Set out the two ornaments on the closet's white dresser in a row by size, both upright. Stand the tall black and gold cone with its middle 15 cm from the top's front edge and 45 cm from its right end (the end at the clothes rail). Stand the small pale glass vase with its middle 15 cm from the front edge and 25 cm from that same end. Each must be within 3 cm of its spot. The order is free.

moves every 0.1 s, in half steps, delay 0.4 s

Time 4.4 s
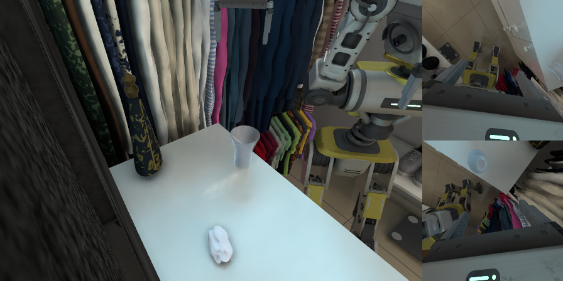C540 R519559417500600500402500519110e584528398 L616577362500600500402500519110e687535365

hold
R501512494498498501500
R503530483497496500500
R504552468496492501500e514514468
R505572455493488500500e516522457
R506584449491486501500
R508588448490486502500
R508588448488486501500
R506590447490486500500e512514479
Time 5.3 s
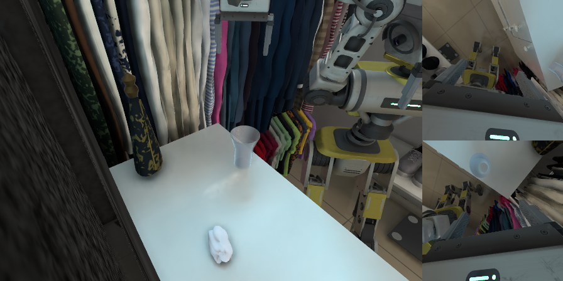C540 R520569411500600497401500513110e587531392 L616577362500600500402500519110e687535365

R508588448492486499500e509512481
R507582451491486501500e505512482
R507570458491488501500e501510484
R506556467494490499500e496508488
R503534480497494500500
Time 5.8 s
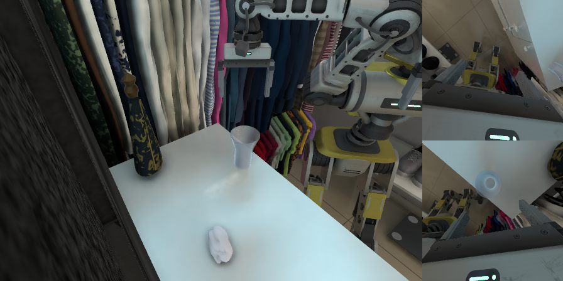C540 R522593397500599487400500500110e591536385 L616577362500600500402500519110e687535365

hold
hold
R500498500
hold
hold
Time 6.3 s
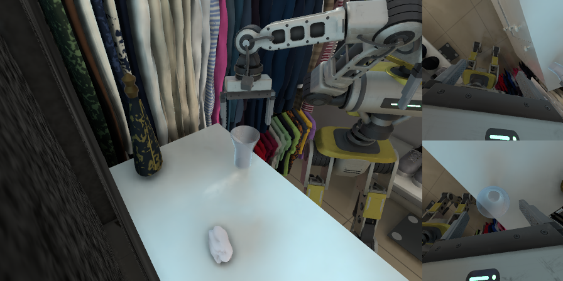C540 R523606389501599483400500492110e591538382 L616577362500600500402500519110e687535365

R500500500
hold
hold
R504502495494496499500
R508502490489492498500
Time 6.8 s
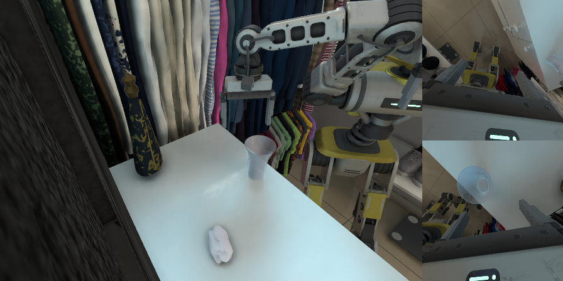C540 R523606389501599483400500492110e591538382 L616577362500600500402500519110e687535365

R513502484483488497500
R517502478479486498500
R520502476476482497500
R520502476475480496500
R519502479477482495500
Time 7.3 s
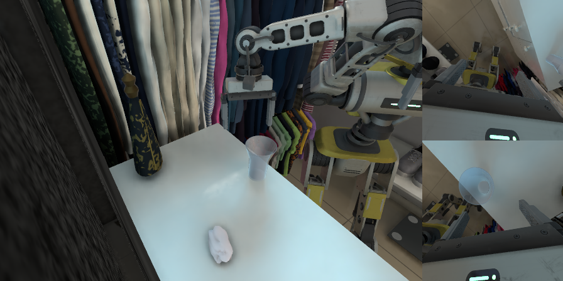C540 R524606387503597476401500487110e591536384 L616577362500600500402500519110e687535365

R518502480478484493500
R515500482484488494500
R511500488488490496500
R507500493e494500499
hold
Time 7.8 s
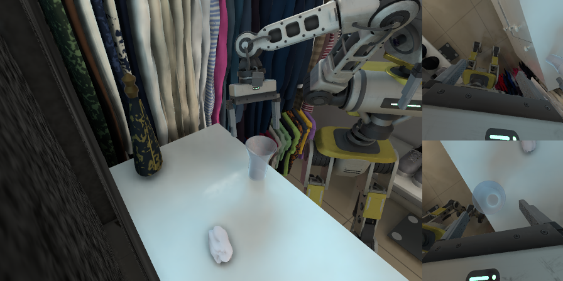C540 R529607381513589457404500471110e589532391 L616577362500600500402500519110e687535365

hold
hold
R503520490
R507540478
R509552471
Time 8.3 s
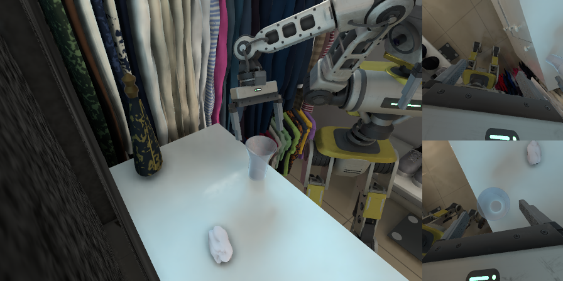C540 R531607379516587453406500467110e587531392 L616577362500600500402500519110e687535364

R511554470
R509546474499500498500
R506532481499500498460
R503518490500500500460
R500506497500500500460
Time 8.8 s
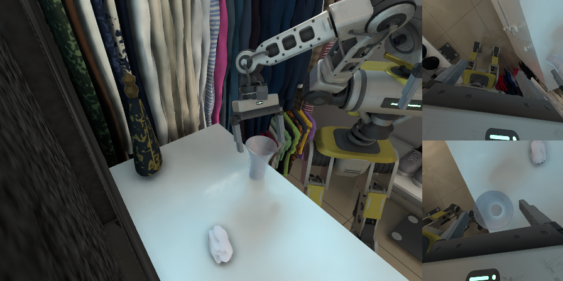C540 R533617374516587453406500467110e586534387 L616577362500600500402500519110e687535364

R500502500500500500490
R500502500500500500490
R500502500501500502490
R500500500e503496508
R500486500e511494512
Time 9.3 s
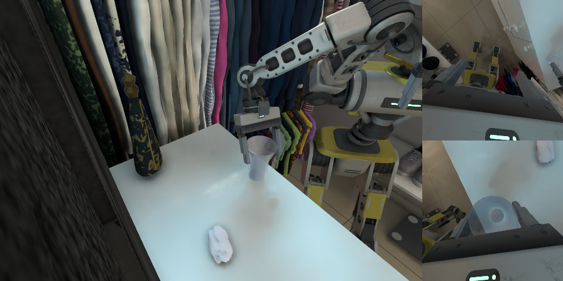C540 R534621371517586453406500467083e584535385 L616577362500600500402500519110e687535364

R500468500
R500456500
R500458500
R498474501
hold
R500498500
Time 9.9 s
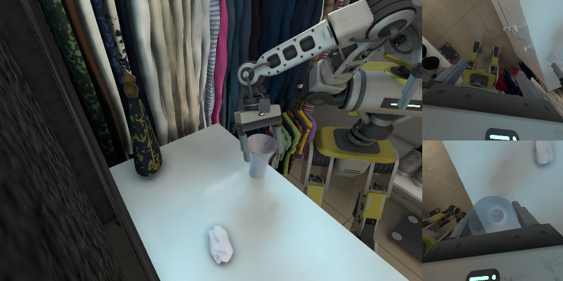C540 R534617371516587453406500467083e588534387 L616577362500600500402500519110e687535365

hold
R499498498500502500500
R486500498500506500500
R471500494500512500500
R453500489500520500500
R441500485500526500500
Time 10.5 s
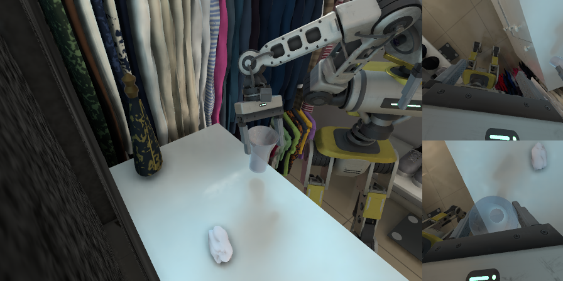C540 R534612371516587453406500467083e589534388 L616577362500600500402500519110e687535365

R438502485500528500500e465508488
R441504485498526501500
R448512488498524501500
R457520491500520500500
R471528494500514500500
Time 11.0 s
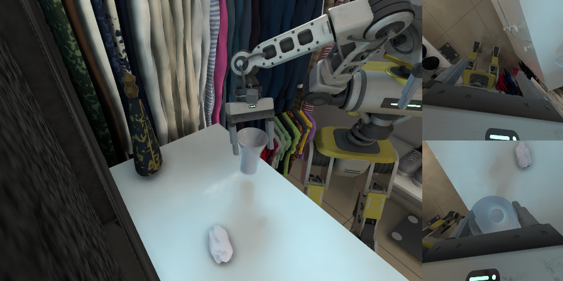C540 R521613368508587451401500485083e582536384 L616577362500600500402500519110e687535365

R485530496
R494526499500502500500
R498516501
R500508500
hold
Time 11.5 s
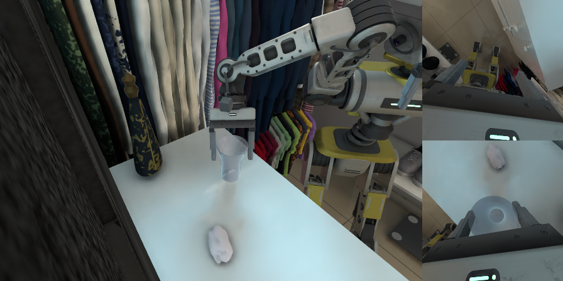C540 R511618366500586450400500501083e574539381 L616577362500600500402500519110e687535365

hold
hold
R500502500500500500527
hold
hold
hold
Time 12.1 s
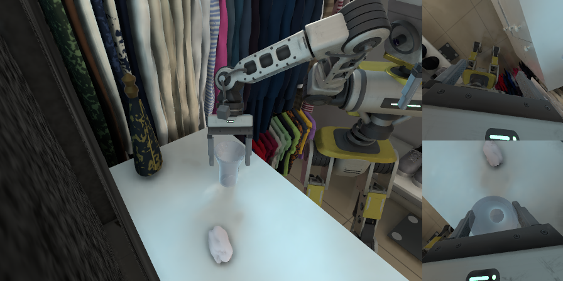C540 R511621366500586450400500501083e573539380 L616577362500600500402500519110e687535365

R502490506
R500474514
R498452528500502500500
R495432538e516476533
R481422543496508501500e508472539
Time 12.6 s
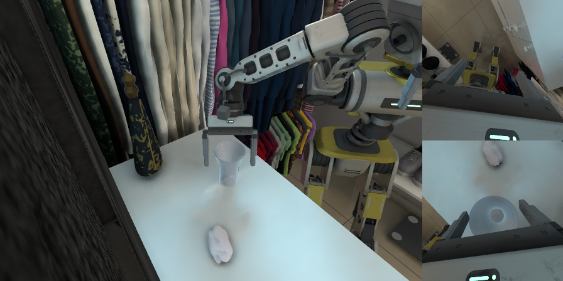C540 R511621366500586450400500501110e573539380 L616577362500600500402500519110e687535365

R462422544491516501500e490476539
R442432539486522500473
R430442532484526502500
R422448528482528503500
R421452526482530505500
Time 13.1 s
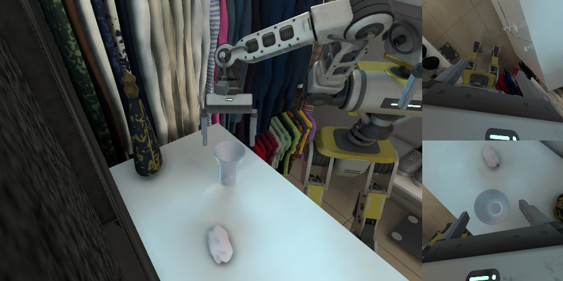C540 R507603376496585447400500507110e575533388 L616577362500600500402500519110e687535365

R418452526480530507500e461506510
R418452526483530507500e460508506
R419452528483530507500
R420450529482530510500
R422452528482530510500
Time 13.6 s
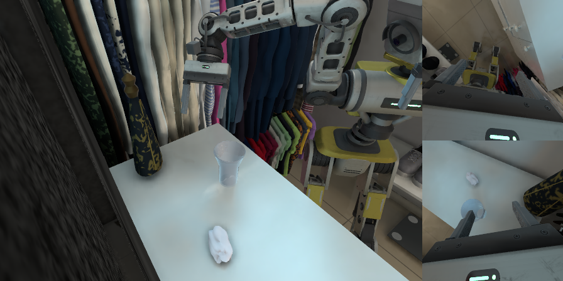C540 R488590383480576438405500530083e565532395 L616577362500600500402500519110e687535364

R425454526485530510500
R436460523487526509500
R448468520490520507500
R468480513495512506500
R486492505
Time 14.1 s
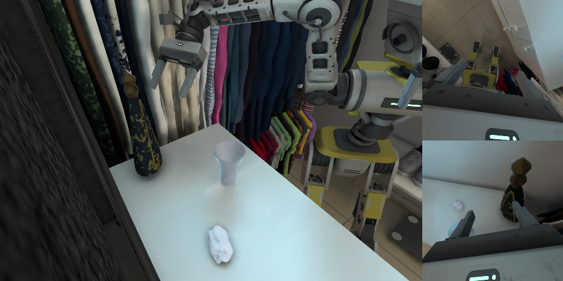C540 R465576392455562436418500557083e556533399 L616577362500600500402500519110e687535364

hold
hold
hold
R493508490
R483518480
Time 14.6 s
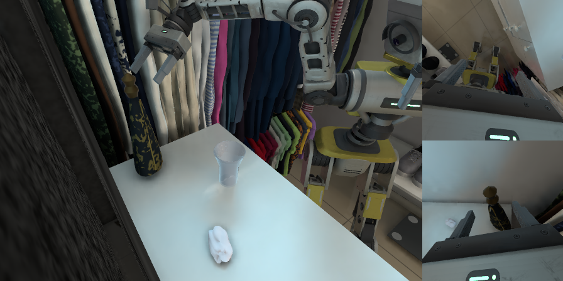C540 R457571395447557438424500565083e553534400 L616577362500600500402500519110e687535364

R474528470
R470532465
R473530468
R479526473500500500483
R482520478
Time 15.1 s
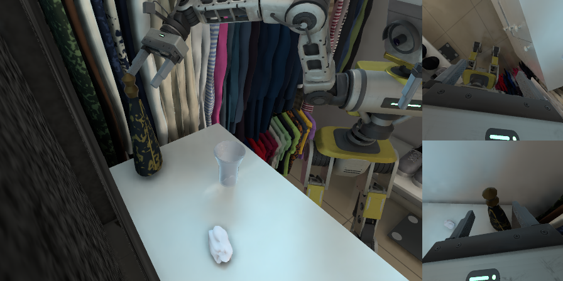C540 R453575390447557438424500565083e551536399 L616577362500600500402500519110e687535364

R487514485500500500460
R493506493500500500460
R498502497500500500460
hold
hold
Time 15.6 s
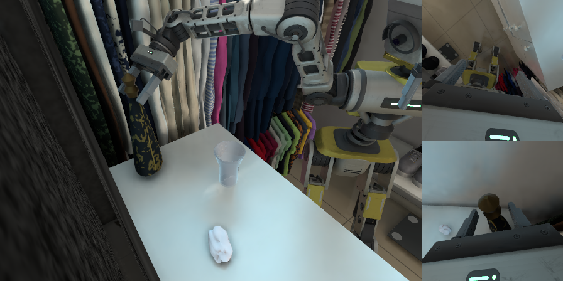C540 R448581384447558438424500565041e546540396 L616577362500600500402500519110e687535364

hold
R499500498
R499486498
R500468500
R502452499
R503450500
R503464500
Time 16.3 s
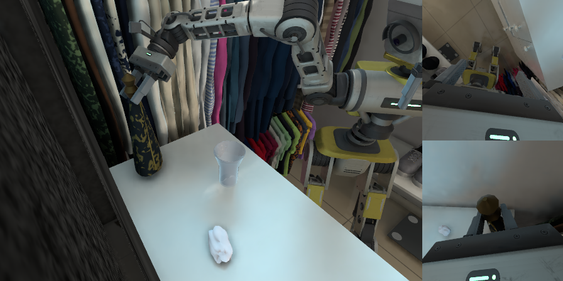C540 R448581384447558438424500565035e546540396 L616577362500600500402500519110e687535364

hold
hold
R503494500
hold
hold
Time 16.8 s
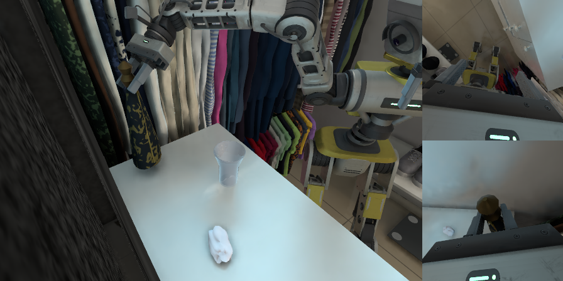C540 R448573384447558438424500565035e546539397 L616577362500600500402500519110e687535365

hold
R504494502
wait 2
R503494500498500501500
hold
R509496489498498501500
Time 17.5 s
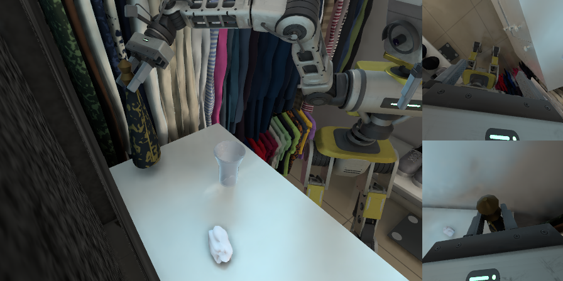C540 R448572384447558438424500565035e547539397 L616577362500600500402500519110e687535364

R520496469500492500500
R536496443500482500500
R548496419500474500500e522496487
R558496405500470500500e527496483
R563496402498468501500e527498479
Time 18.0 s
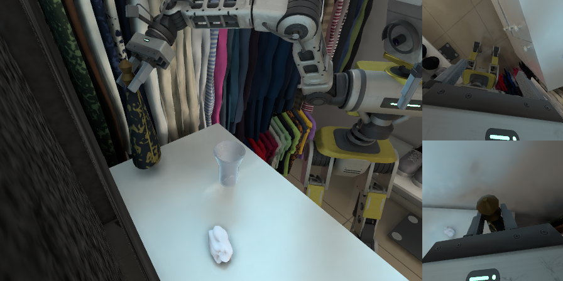C540 R450572381448557436422500563035e548538396 L616577362500600500402500519110e687535364

R567496404498468501500e527498479
R572496408500468500500e527500479
R578496413500466500500e529498482
R586496420500464500500e530498484
R594496429500464500500e534496486
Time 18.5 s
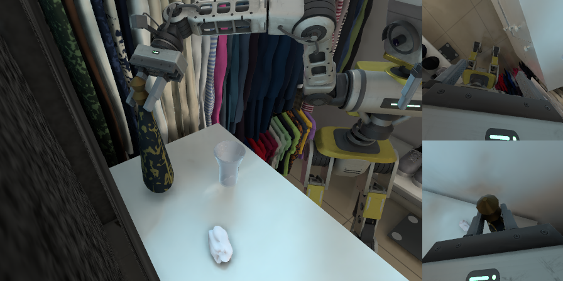C540 R466573354469557424407500537035e555538391 L616577362500600500402500519110e687535365

R600496437500464500500e541494488
R606494450498466501500e546490492
R611494463500466500500e552488498
R616496474500466500500e554488501
R618496483500466500500e558488506
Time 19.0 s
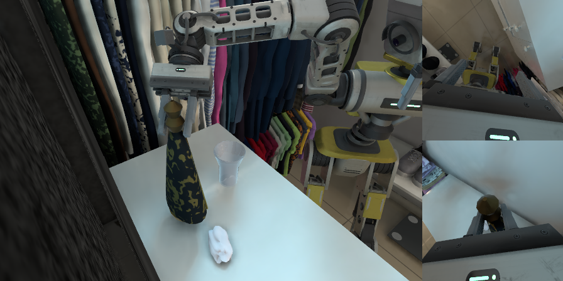C540 R488573335493557418400500508035e564537386 L616577362500600500402500519110e687535365

R615496490500468500500e559490507
R611496495500470500500e557492509
R600500496498474501500e552496508
R585508496500478500500e545500505
R565518498500482500500e530502501
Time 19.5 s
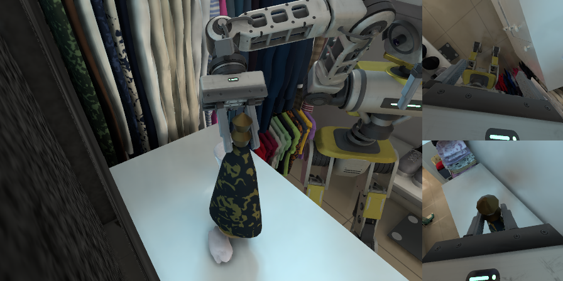C540 R519573327518558420403500478035e579535386 L616577362500600500402500519110e687535364

R542530500500488500500e518504497
R520532501
R507524500500498500500
R501512502
R500504503
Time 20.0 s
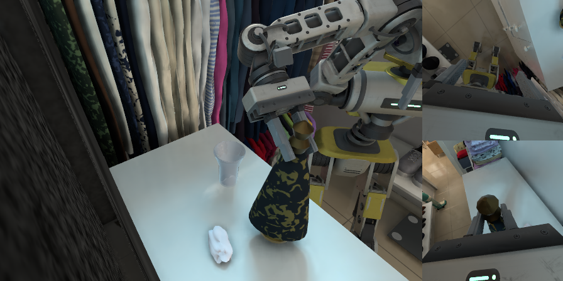C540 R539577326533557425408500460035e590535387 L616577362500600500402500519110e687535365

hold
hold
R500504500502500499540
R501504502502500499540
R500502500500500500540
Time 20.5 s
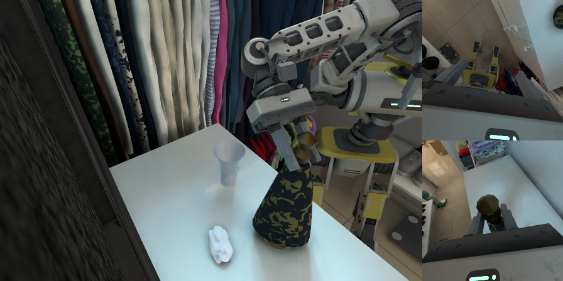C540 R540581326533557425409499459035e590535386 L616577362500600500402500519110e687535365

R500500500
R500498503
R493490515
R485476530500500500528
R477460551
R472452564
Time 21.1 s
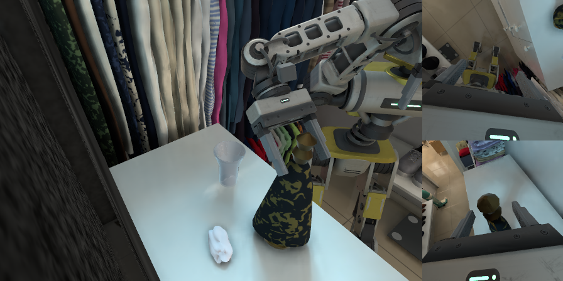C540 R540581326534557425409500459082e590535386 L616577362500600500402500519110e687535365

R469446571
R468446569
R474456557
R481468543
R491482521
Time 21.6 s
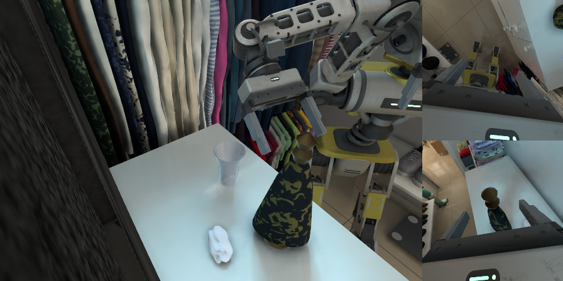C540 R535572338534557425409500459110e586531393 L616577362500600500402500519110e687535365

hold
hold
hold
hold
hold
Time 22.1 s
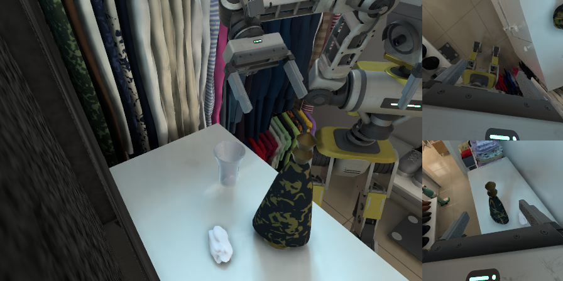C540 R530563349533557425409500459110e583529398 L616577362500600500402500519110e687535365

R499502498
hold
hold
hold
hold
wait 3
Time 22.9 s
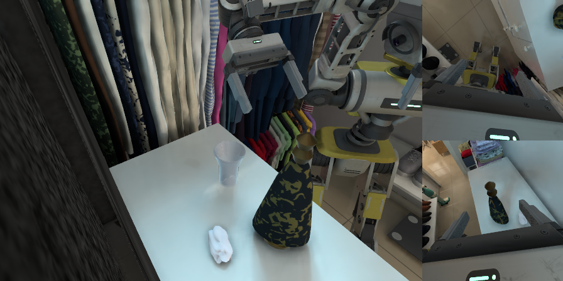C540 R530564349534557425409500459110e583529398 L616577362500600500402500519110e687535365

hold
hold
hold
hold
hold
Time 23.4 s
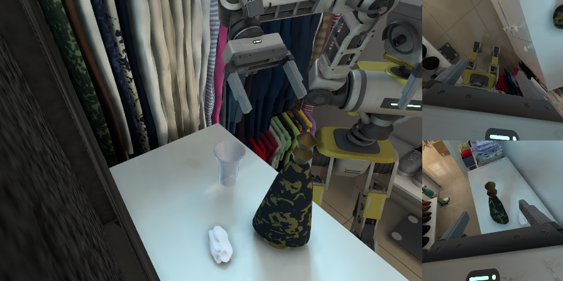C540 R530564349534557425409500459110e583529398 L616577362500600500402500519110e687535365

done
